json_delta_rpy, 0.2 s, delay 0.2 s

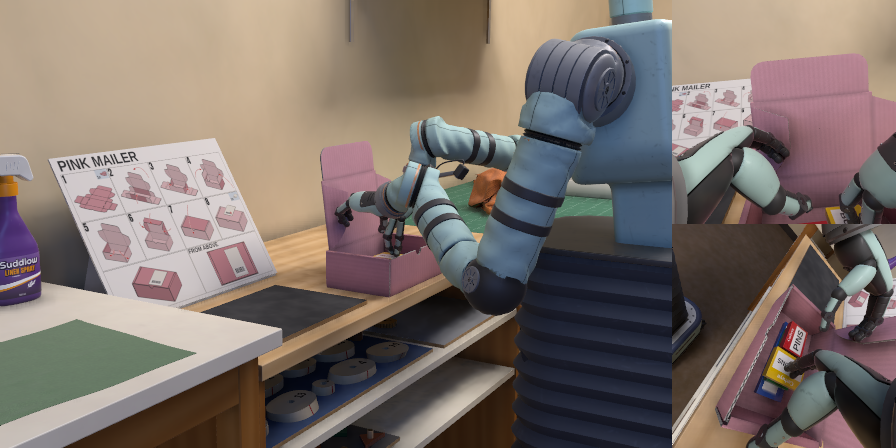R 462 -97 830, -1 -39 -92, 38 85 -37, 81, tips 13 -10 103, 18 90 104, 3 89 105. L 506 19 877, 37 -61 -70, -93 -30 -24, 52, tips 13 -6 104, 19 -69 105, 3 -72 105. Base. Camera -341 1462 1196, 52 -83 -19, -85 -53 0

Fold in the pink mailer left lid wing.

{"right": {"index": {"index_x": -0.5, "index_y": -0.1, "index_z": 0.9}, "middle": {"middle_x": 0.0, "middle_y": 1.1, "middle_z": 0.0}}, "left": {"position": {"x": -9.0, "y": -0.7, "z": 0.0}, "rotation": {"roll": 0.3, "pitch": -0.1, "yaw": 0.4}, "grip": 0.66, "middle": {"middle_x": -0.5, "middle_y": -1.0, "middle_z": -0.1}}}
